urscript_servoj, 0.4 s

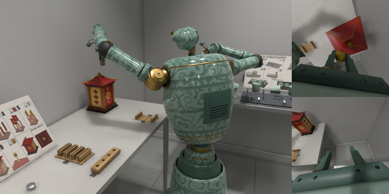R joints 96 87 -65 123 -89 58 -26, 509 -289 275, 59 57 -57, 70 -71 1, 58. L joints -32 134 57 65 -110 130 59, 560 407 340, 0 -2 -100, 100 4 0, 30. Torso joints 215. Base. Camera -990 809 649, 86 -40 -33, -43 -90 -2
servoj([1.6714, 1.5260, -1.1337, 2.1542, -1.5463, 1.0142, -0.4452]) # right
rq_move(120) # right
servoj([-0.5500, 2.3388, 0.9982, 1.1349, -1.9249, 2.2752, 1.0285]) # left
rq_move(187) # left
set_torso([0.215])
set_base([0.000, 0.000, 0.0000])

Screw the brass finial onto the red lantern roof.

servoj([1.6703, 1.5266, -1.1345, 2.1538, -1.5440, 1.0122, -0.4470]) # right
servoj([-0.7277, 2.3900, 1.1274, 1.0340, -1.9715, 2.2074, 1.1565]) # left
rq_move(254) # left
set_base([0.000, 0.000, -0.0003])
